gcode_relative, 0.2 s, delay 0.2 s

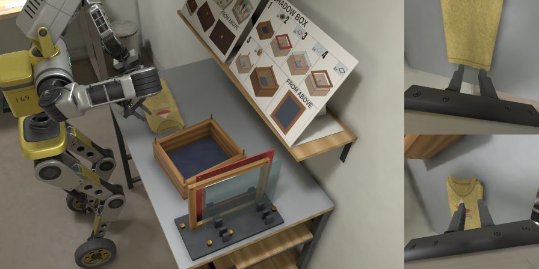R 341 -94 885, 54 -1 -84, -83 -18 -53, 26. L 381 189 879, 44 -2 -90, -88 21 -43, 31. Base. Camera 161 -1236 1945, 24 65 -72, 94 -35 0

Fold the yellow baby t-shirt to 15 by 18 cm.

T1 G91 G1 X1.4 Y3.2 Z4.4 A-3.1 B1.9 C5.4 S33.2
T2 G91 G1 X12.5 Y-3.9 Z5.2 A1.8 B3.9 C-6.4 S38.0
